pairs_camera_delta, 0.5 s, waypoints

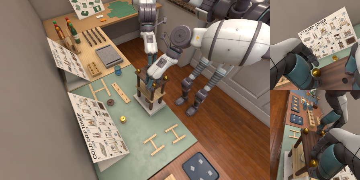R 90 -165 758, 2 58 82, 5 82 -58, 33, tips 21 31 154, 34 85 155, 9 84 154. L 101 -34 666, 3 56 82, 74 -57 36, 33, tips 22 -31 154, 33 -84 155, 9 -85 154. Base. Camera 861, -4 -58 -82

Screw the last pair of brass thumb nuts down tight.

R: position x=+0 y=+2 z=+2 rotation rx=-1.1 ry=-26.1 rz=-38.7 grip=-6 thumb thumb_x=+0 thumb_y=+5 thumb_z=+0 index index_x=+0 index_y=-5 index_z=+0 middle middle_x=+0 middle_y=-3 middle_z=+0 | L: position x=-1 y=+1 z=+1 rotation rx=-2.1 ry=-26.4 rz=-38.8 grip=-6 thumb thumb_x=+0 thumb_y=-5 thumb_z=+0 index index_x=+0 index_y=+4 index_z=+0 middle middle_x=+0 middle_y=+4 middle_z=+0 | base forward=+0 left=+0 turn_left=+0.0
